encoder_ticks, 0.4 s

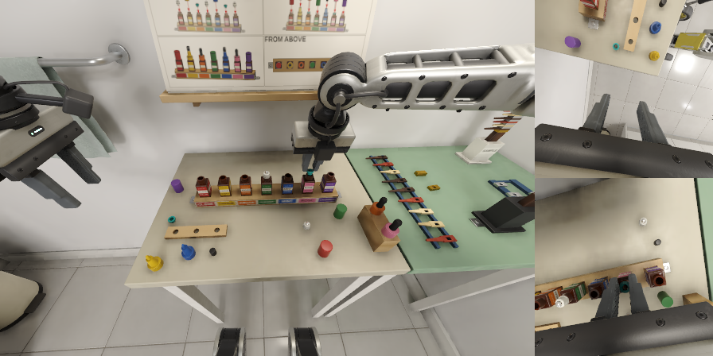R joints 106 35 -102 109 -91 79 -108, 453 -107 105, 23 1 -97, 4 -100 0, 16. L joints 105 78 -83 125 106 -106 -37, 319 311 172, 0 0 -100, -100 -5 0, 43. Torso joints 368. Base. Head 0 45. Camera 121 0 394, 71 0 -71, 0 -100 0
3254,2444,886,3284,1011,2941,814,16,3245,2935,1107,3476,3254,841,1623,43,368,0,0,2048,2046,2560

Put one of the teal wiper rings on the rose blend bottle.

3262,2479,854,3430,812,2902,966,0,3245,2935,1107,3475,3254,841,1623,43,368,0,0,2048,2046,2560
